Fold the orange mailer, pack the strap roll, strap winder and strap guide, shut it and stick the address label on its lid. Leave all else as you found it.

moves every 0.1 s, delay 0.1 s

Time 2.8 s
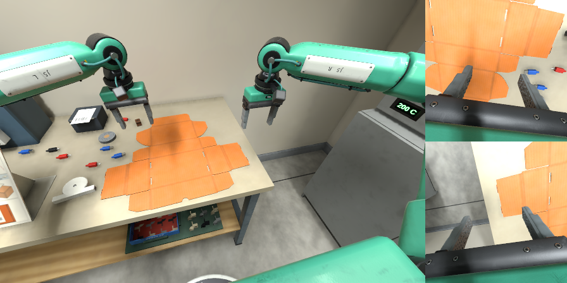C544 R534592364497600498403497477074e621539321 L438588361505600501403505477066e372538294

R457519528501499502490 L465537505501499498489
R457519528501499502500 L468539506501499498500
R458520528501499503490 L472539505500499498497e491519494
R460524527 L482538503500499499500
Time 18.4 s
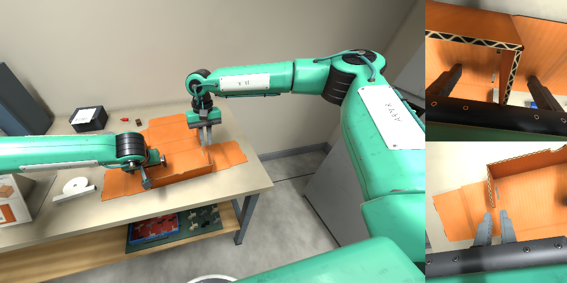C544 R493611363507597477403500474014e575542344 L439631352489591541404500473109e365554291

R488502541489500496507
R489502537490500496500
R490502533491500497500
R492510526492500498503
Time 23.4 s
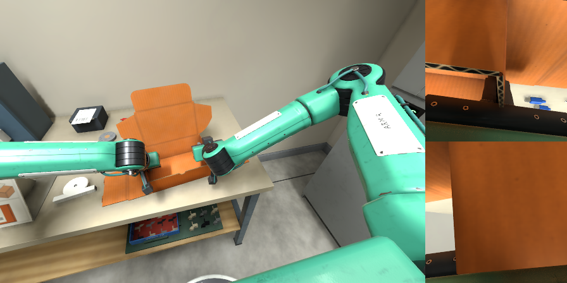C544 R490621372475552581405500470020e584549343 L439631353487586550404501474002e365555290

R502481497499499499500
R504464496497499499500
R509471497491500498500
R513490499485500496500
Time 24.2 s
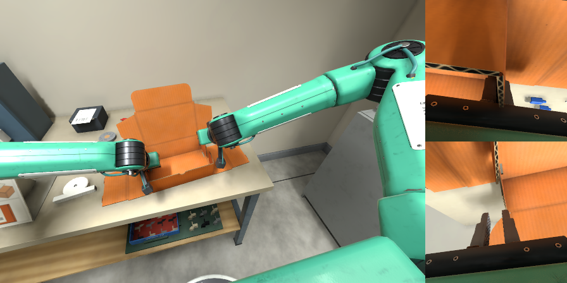C544 R496611371478573564405498469020e594535337 L439631353487586550403501474002e364555290

R515501499483500496500
R514501498483499496500e506492494
R514501498483499496500
R514500498483500495500
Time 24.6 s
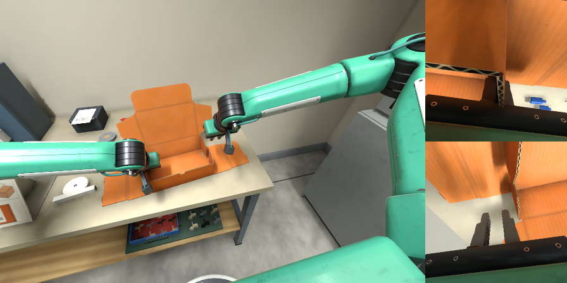C544 R503612371482589543405495469020e599531334 L439631353487586550403501474002e364555290

R515500498483500495500
R514500497483499496500
R514500497483499496500
R515501498483500496515
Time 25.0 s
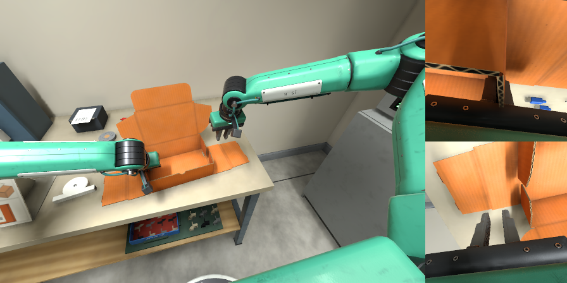C544 R509611370487597518405493469020e601531333 L439631353487586550403501474002e364555290

R522511502487500497500e503508501
R530524506492499498524e510514499
R532534508
R528538508499500499500
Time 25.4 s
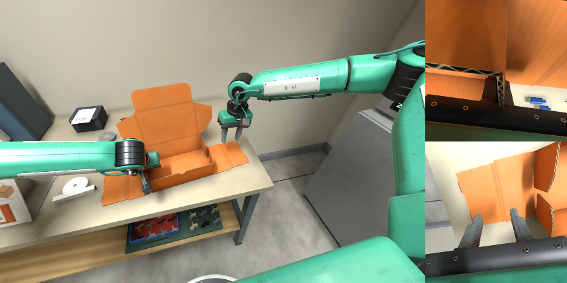C544 R520619371491600498405491469050e606538332 L439631353487586550403501474002e364555290

R516531505
R504522501
R499515500
R500511499
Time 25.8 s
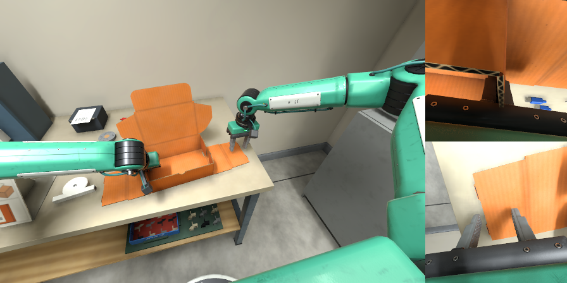C544 R526631373492600497405491470050e607544333 L439631353487586550403501474002e364555290

R500506499
hold
hold
R498501496500498500500
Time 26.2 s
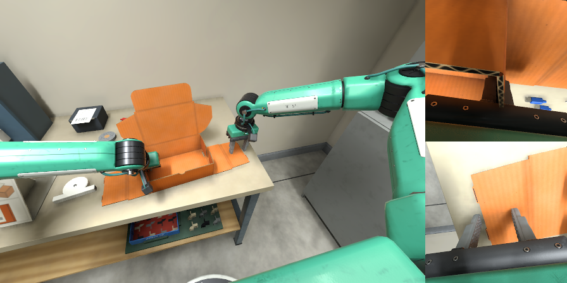C544 R526633373492600498405492470050e606544333 L439631353487586550403501474002e364555290

R496500493500497501500
R494499493500498501500
R494498495
R495494497e495496502
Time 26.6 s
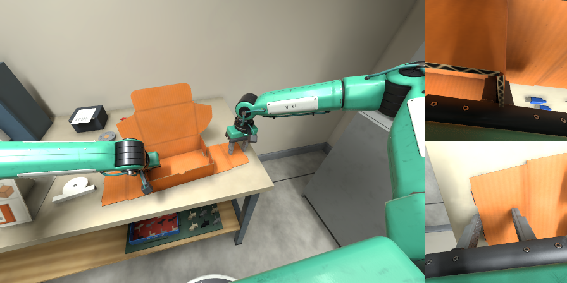C544 R525633371492600498406492467051e606544333 L439631353487586550403501474002e364555290

R495490497
R494486497499500502500
R492483496498499503500
R490480495498499504500
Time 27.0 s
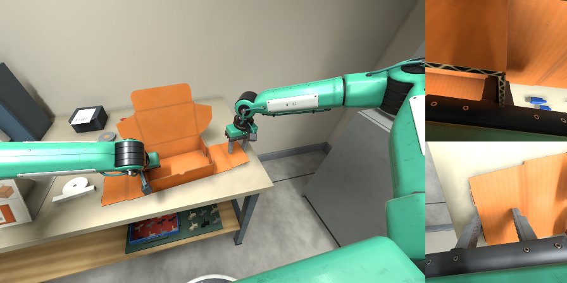C544 R524630371493600498406492467052e606542333 L438631352487586550403501474002e364555290

R487479495498500505500
R484480494498500506500
R482481493498499506500
R481485492498499506500e496496501
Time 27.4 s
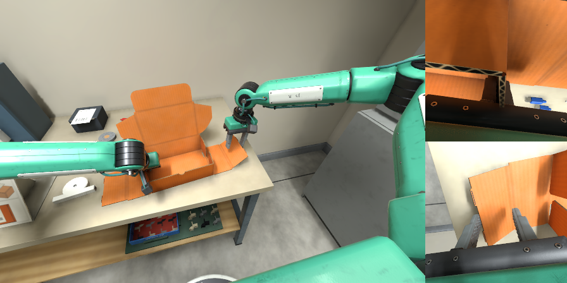C544 R521621370488599496406487467052e607540332 L438631353487586550403501474002e364555290

R483488493499500506494
R497491498506501507500
R515493505513501508460
R536500512516501508460
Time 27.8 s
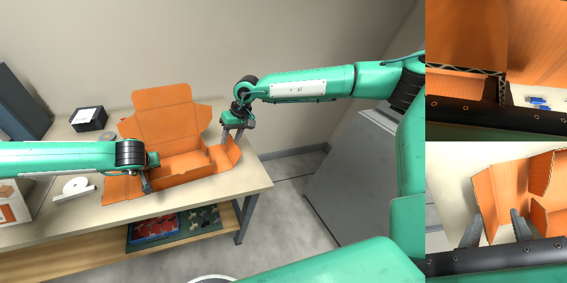C544 R518615369479598501408480467035e613538328 L439631352487586550403501474002e365555290

R547510517516501507476
R537524515515502506500e533519476
R518533510513502505500e517517488
R501532503507500504500e504514499
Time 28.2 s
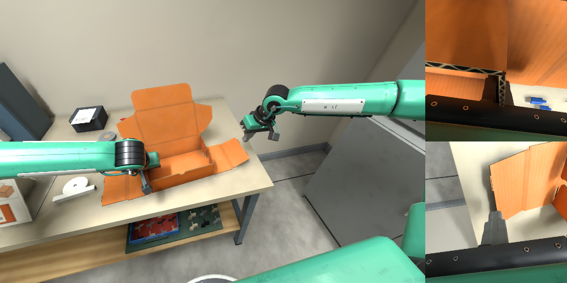C544 R533620375471593522409480464000e626544318 L439631353488586549403501475002e364555290

R493526497
R490511496499500503500
R489496496498499506500
R490488496497498508500
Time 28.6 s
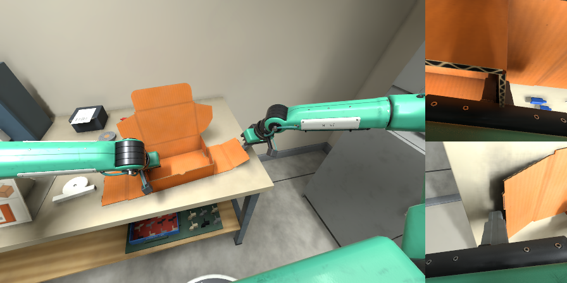C544 R531630375465590527410475463000e628549318 L439631352487586550403501474002e364555290

R487486494497498510500
R482488492496498511500
R478492491496497510500
R478496492497497509500
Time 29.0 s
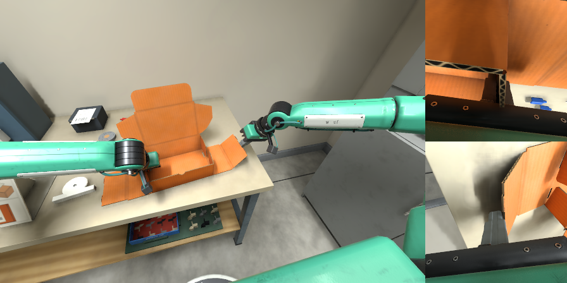C544 R526626373452585522415462463000e629550317 L439631353487586550403501474002e364555290

R480501492497498508500
R481510492498499505500e490504510
R483515493499499502500
R485509494499499502500
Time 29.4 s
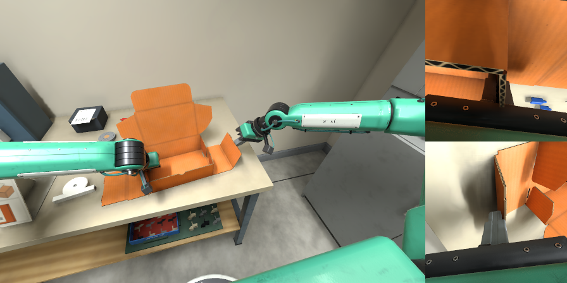C544 R519624371442579519421452462000e628552318 L438631353487586550403501474002e364555291

R492486498499499503520
R494476498499499504500
R493476498499499504539
R488480496499499503500
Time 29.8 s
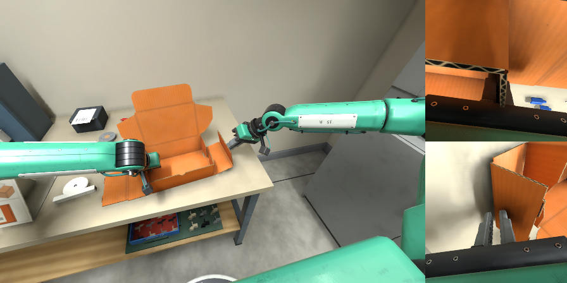C544 R515622369439577516424448462019e627553319 L439631352487586550403501474002e364555290

R484483495499499503517
R480486493e488490509
R477490492500500500504e485490512
R475494491e484493513
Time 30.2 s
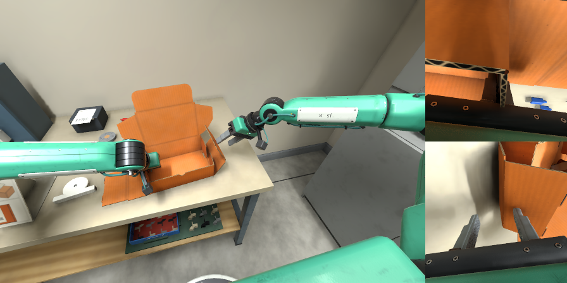C544 R509615367435575514427444462055e625550321 L439631352487586550403501474002e364555290

R476498491e483494513
R485500494
hold
R500499499
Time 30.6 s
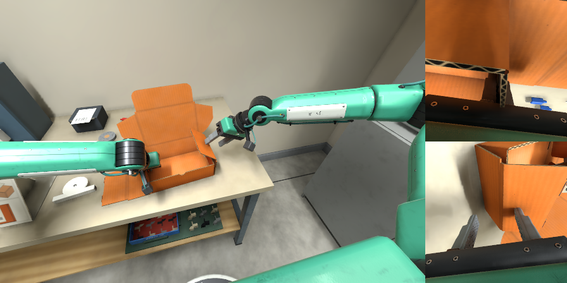C544 R500613364436575514426444462059e619547325 L439631352487586550403501474002e364555290

hold
hold
hold
R499501500
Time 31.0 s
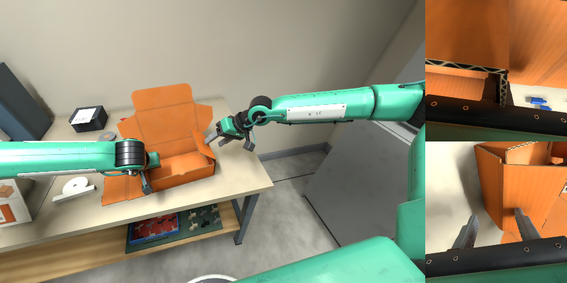C544 R500613364436575514426444462059e619547325 L439631352487586550403501474002e364555290

R498501500
hold
hold
hold
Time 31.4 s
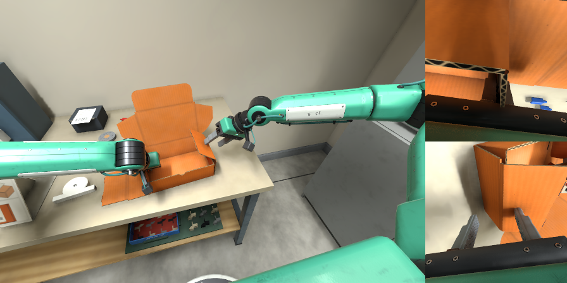C544 R499613364436575514426444462060e619547326 L439631353487586550403501474002e364555290

R489499495500500501494
R478498491500500501487
R476499491
R481502494501500498500
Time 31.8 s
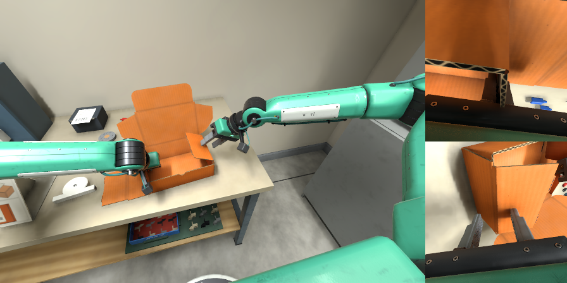C544 R494613362435575514427443462046e616547328 L439631352487586550403501474002e364555290

R487507497504502492500e474486513
R492512500507504486500e469480514
R495515503509505483500e463482515
R496518504510505481495
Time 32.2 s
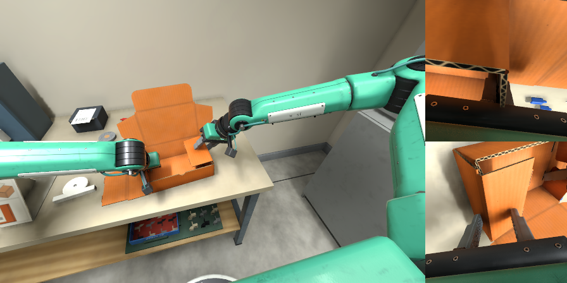C544 R489616362447582522418457461047e606541333 L439631353487586550403501474002e364555290

R497519506512506481500
R499520507513506482490
R501527508512505483500
R502535510509505484490
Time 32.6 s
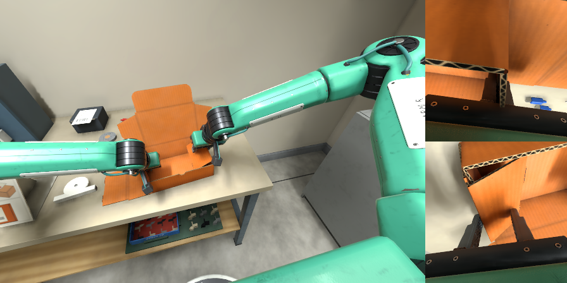C543 R488619364470586541408486463046e590535340 L439631354487586550403501474002e364556292

R503539510505504488488
R499502503499500500500 L499502503500500500500
hold
L500502501500500500500
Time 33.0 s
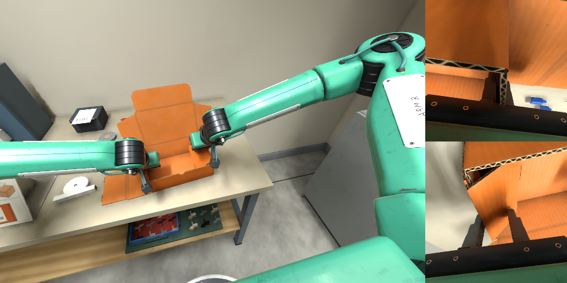C544 R488618364474586544407489465037e587533339 L438631354488586549403501474002e364555290

hold
hold
R497500497500499501496
R498499497500499501510 L503502499501501500512
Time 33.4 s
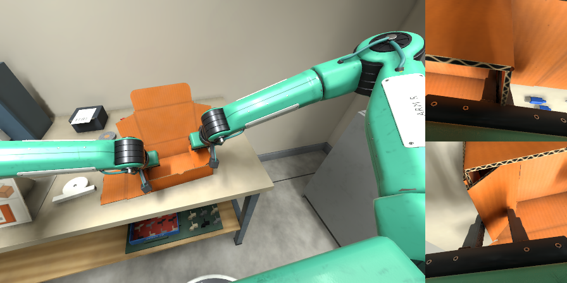C544 R488619364475586544407491465036e586533339 L438631353487586549403501474002e364555290

R498498497500499501506 L503503499
R498497499 L501502500503500501500
R500498500500500500497 L499499503509500503500
L499495506514500504500
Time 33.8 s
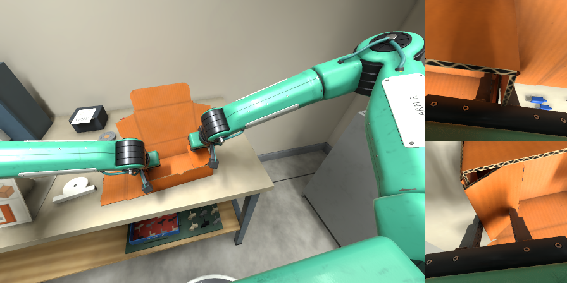C544 R488618364474586544407491464041e586533339 L438631354487585551403501474014e365555290

L498493506516500504500
L499493505514500504486
L500497502509500503500
R500500499
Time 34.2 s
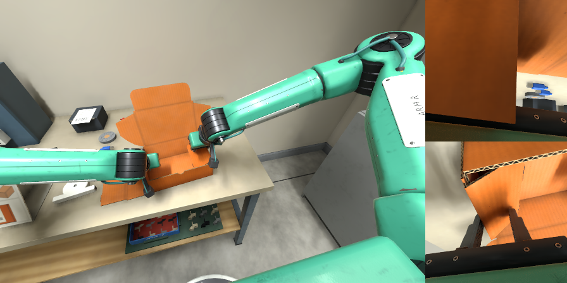C544 R488618364475586544407491465041e587532339 L437627356482573566404500473003e365556290

hold
hold
hold
L502502499501501500500
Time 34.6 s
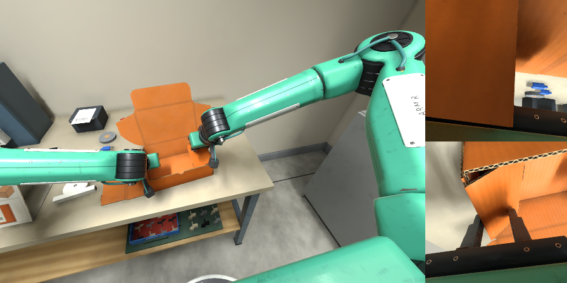C544 R488618364475586544407491465041e587532339 L437627356482573566404500473002e365557290

L503504498498501499500
L503506496495501498500
L504509495491501498500
L504511493489501497500
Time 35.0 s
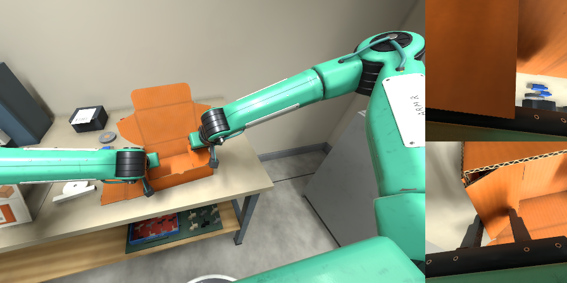C544 R488618364475586544407491465041e586533339 L437628356483575563404501473003e364556290

L504512493489502497500
L504513492489502497500
L504513492490502497500
L504512493492502498500
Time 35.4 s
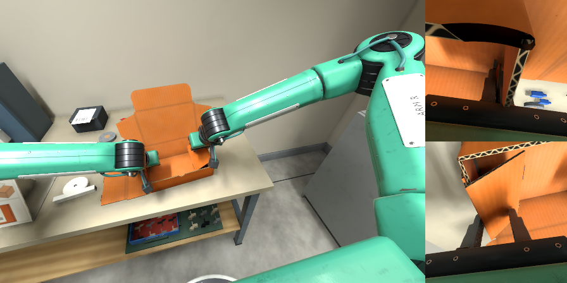C544 R488618364475586544407491465041e586533339 L438630355486583554404501473003e364555290

hold
hold
hold
L503504498499501500519
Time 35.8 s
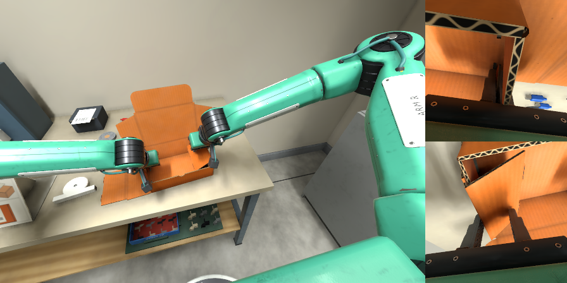C544 R488618364475586544407491465041e586533339 L438630354487585551403501474002e364555290

L503500499501501500527
L503492498
L503485496501500500500e499489499
L504486490501498500500
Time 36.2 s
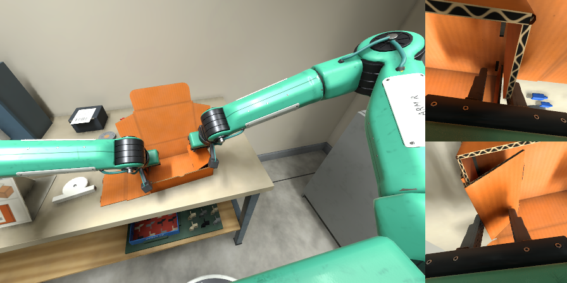C544 R488618363475586544407491464041e586532339 L439628354487585551403501475029e364554290

L506493485500496501500
L506497486500496501500
L505499490500497500500
L503500494
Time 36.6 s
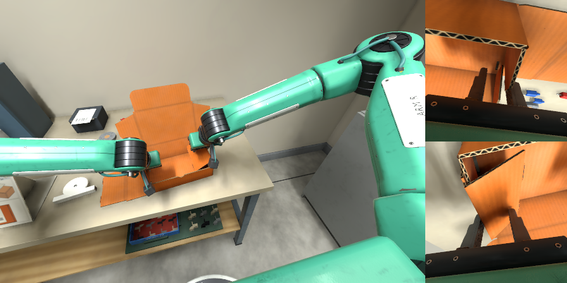C544 R488619363474586544407491464040e586533339 L441626348484585551405500470029e365552291

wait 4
L500500499
hold
hold
hold
L499498498500499500486
L499497496500498501470
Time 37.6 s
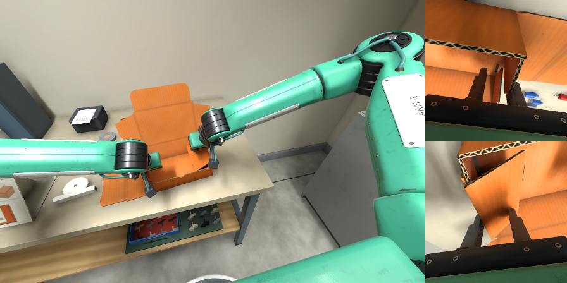C544 R488619363474586544407491464040e586533339 L441626347484585550405500469029e366552291

L499498497
hold
hold
hold
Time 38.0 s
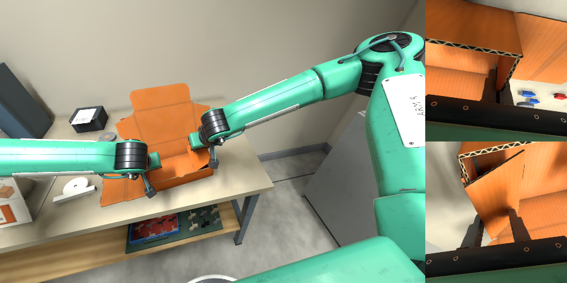C544 R488619364474586544407491464040e586533339 L441626347482585550406500467002e366552291

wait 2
L501502500
L501505500
L500509501
L499514502
L499518502
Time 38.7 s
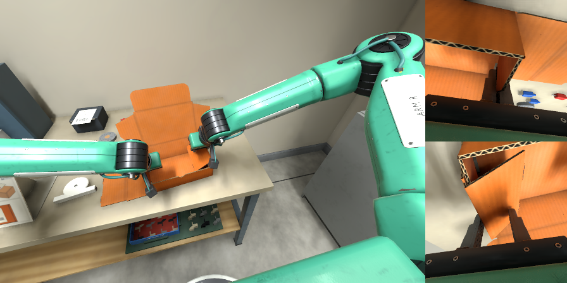C544 R488619364474586544407491464040e586533340 L441626348482585550406500467003e366553292

L498520503
L499518503
L500517503
L500515502
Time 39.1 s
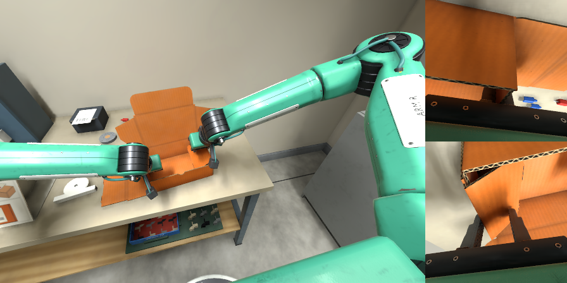C544 R488619364475586544407491465041e586533340 L440630348483585550405500468003e366555292

hold
L499513501502500501500
hold
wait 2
R500505500498500501500
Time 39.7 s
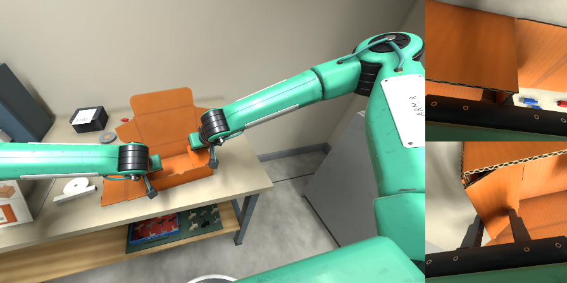C544 R488619364475586544407491464041e586533340 L440630348483586549405500468002e366555292

R500510501497501502500
R501512501497501501500
R502510501497500500500
hold
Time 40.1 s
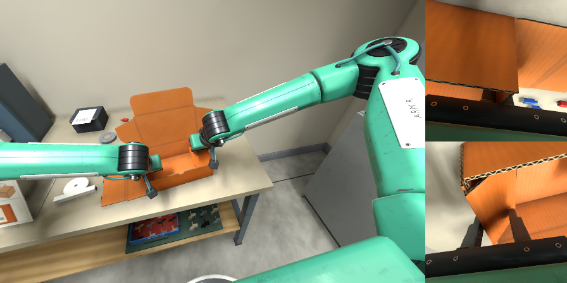C544 R488622364474587542407488466040e587535340 L440630349483586549405500468002e366555292

R501502500
R500501500
hold
hold
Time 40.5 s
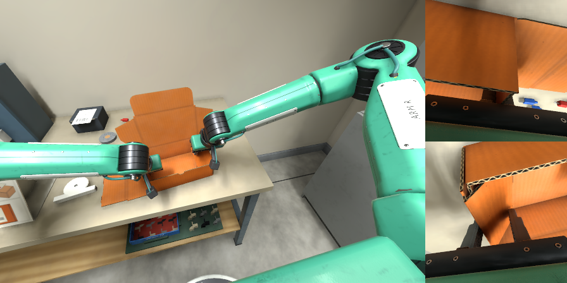C544 R488623364473588540407488466040e587536340 L440630348483586549405500468002e366555292

R500505501502501497500
R501509503504502495497
R500511503504502494500
R500511503504502493496
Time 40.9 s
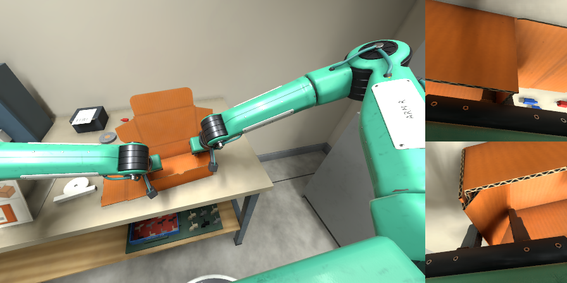C544 R488626365477587543406492467037e584537341 L440630349483586549405500467002e366555292

R501510503503501495500
R503510502501500498483
R506506502500500500500e502502500
R505503501500500500490e502499499
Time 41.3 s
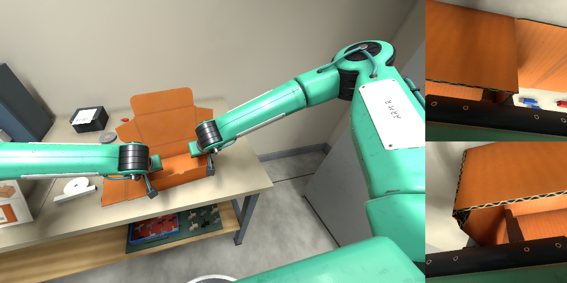C544 R490629366484587547405499468021e580537343 L440631349484586549405500468002e365555292

R505500501500501500490
R505499501
R504499502501501498500
R504500502502501496500
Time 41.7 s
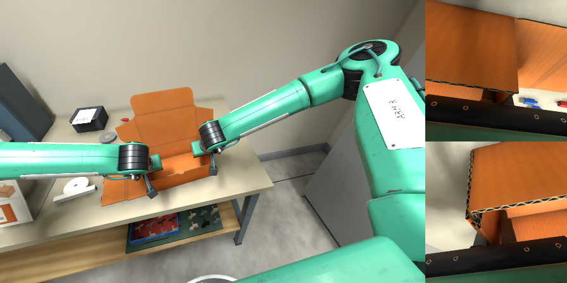C544 R491629366484587547405499468013e581537342 L441630348484586549405500468002e366555292

R504503503502501496500
R505506503501501496500
R505509503501501497500
R504512503501501498500
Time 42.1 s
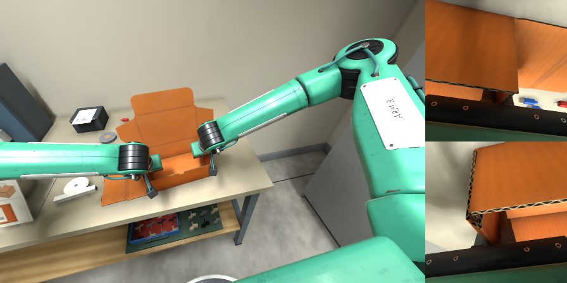C544 R492630367487587548405503469012e580536343 L441630349484586549405500468002e366555292

R504514503
R504517503
R503520503
R503521503
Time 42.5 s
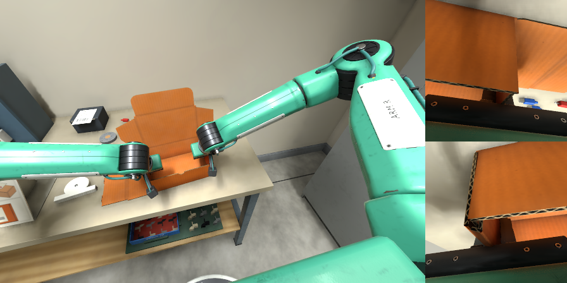C544 R492631367489587548405504470013e579537344 L440631349484586549405500468002e366556293

hold
R503517504
R501509504503499502500
R499501503503499504500
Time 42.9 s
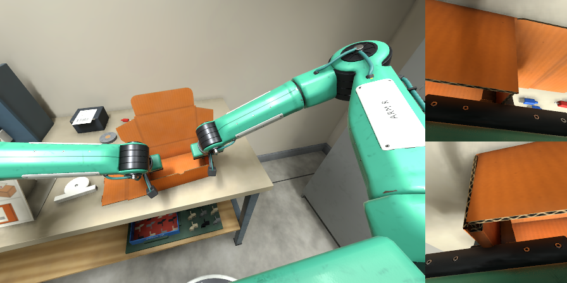C543 R492632367489589545405504470012e579538344 L440631349484586549405500468002e366556293

R499500503504499504500
R499501503
hold
hold
